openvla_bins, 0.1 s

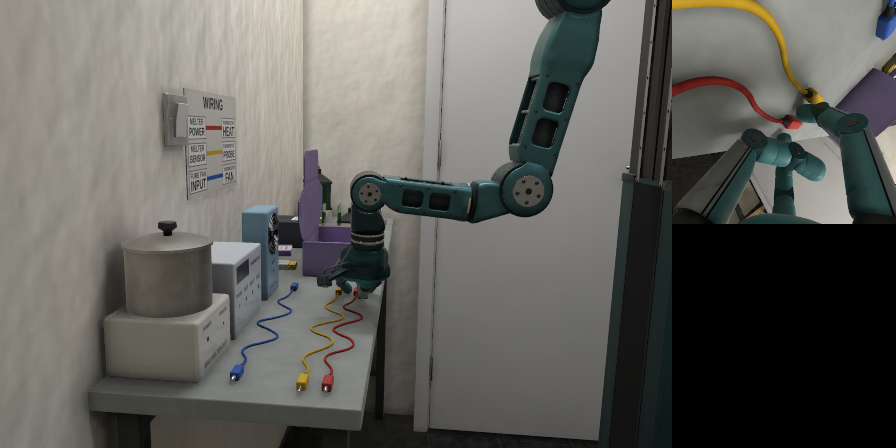R 46 138 1125, -6 60 79, -5 -80 60, 35, tips 0 30 106, 21 12 153, -21 12 153. Base. Camera 1130, 1 -99 -17

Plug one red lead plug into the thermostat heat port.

128 128 128 128 128 128 57 128 128 128 124 126 128 132 126 128 128 128 128
